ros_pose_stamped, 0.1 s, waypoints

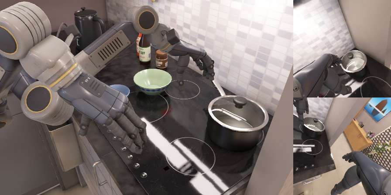R 521 16 249, 0 0 -100, 100 0 0, 96, tips 15 -12 123, 21 106 124, 4 106 125, -13 107 122, -28 104 102. L 676 306 208, 23 -10 -97, -82 -56 -13, 80, tips 15 1 124, 21 -94 126, 4 -95 125, -12 -95 122, -28 -95 107. Camera 663 -298 576, -18 79 -58, 98 20 -2
right_pose: {position: {x: 0.5212, y: 0.0156, z: 0.2487}, orientation: {x: 0.707, y: 0.707, z: -0.002, w: 0.000}}
right_gripper: {position: 0.0960}
right_thumb: {thumb_x: 0.0149, thumb_y: -0.0120, thumb_z: 0.1231}
right_index: {index_x: 0.0211, index_y: 0.1056, index_z: 0.1242}
right_middle: {middle_x: 0.0039, middle_y: 0.1063, middle_z: 0.1253}
right_ring: {ring_x: -0.0126, ring_y: 0.1067, ring_z: 0.1216}
right_little: {little_x: -0.0282, little_y: 0.1043, little_z: 0.1022}
left_pose: {position: {x: 0.6765, y: 0.3063, z: 0.2084}, orientation: {x: -0.875, y: 0.468, z: -0.124, w: 0.010}}
left_gripper: {position: 0.0805}
left_thumb: {thumb_x: 0.0147, thumb_y: 0.0010, thumb_z: 0.1244}
left_index: {index_x: 0.0208, index_y: -0.0944, index_z: 0.1258}
left_middle: {middle_x: 0.0037, middle_y: -0.0945, middle_z: 0.1252}
left_ring: {ring_x: -0.0122, ring_y: -0.0945, ring_z: 0.1218}
left_little: {little_x: -0.0281, little_y: -0.0952, little_z: 0.1068}

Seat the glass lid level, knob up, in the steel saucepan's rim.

finished: true
